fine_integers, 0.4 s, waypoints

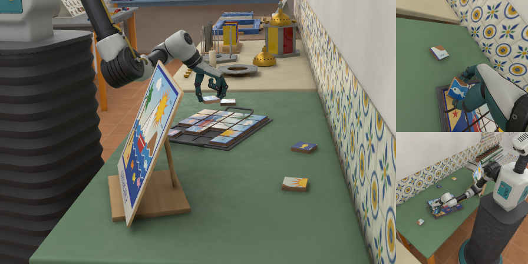R 371 -423 866, 0 0 -100, 69 -72 0, 51, tips 16 14 124, 24 80 125, 6 80 125, -10 43 56, -22 42 51. Base. Camera -1337 -1149 1341, 87 39 -31, 40 -92 -4
37145,-42349,86585,-29135,-11653,44,5139,1562,1391,12425,2391,8019,12525,649,8040,12504,-1006,4281,5612,-2171,4167,5051,0,0,0

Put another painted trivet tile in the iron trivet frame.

37197,-42387,86561,-29090,-11733,0,3642,1603,2705,12243,2339,7352,12453,629,7404,12398,-1020,4307,5606,-2116,4126,5069,-4921,-2443,719
